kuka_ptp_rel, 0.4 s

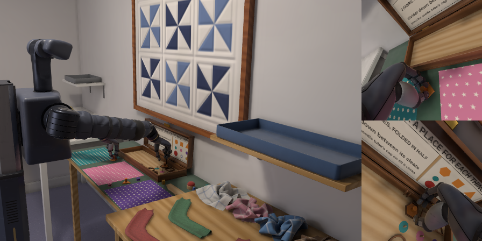R joints 76 -10 -95 47 -136 59 -111, 669 118 67, 4 0 -100, 100 6 4, 25, tips 15 27 125, 23 67 125, 6 67 125, -10 40 66, -21 39 60. L joints 35 70 -61 116 26 -68 84, 478 368 29, 0 0 -100, -89 -46 0, 4, tips 16 -36 124, 24 -56 125, 6 -54 125, -10 -43 56, -22 -42 51. Torso joints 630. Base. Camera -215 -1473 705, 52 82 -23, 85 -53 1

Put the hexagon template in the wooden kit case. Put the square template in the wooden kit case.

R: PTP_REL {A1 1.90, A2 9.53, A3 -0.48, A4 15.05, A5 -0.95, A6 3.91, A7 4.27}
R: GRIP(26.6)
L: PTP_REL {A1 4.40, A2 0.19, A3 2.34, A4 2.53, A5 6.16, A6 -1.63, A7 -8.21}
L: GRIP(0.0)
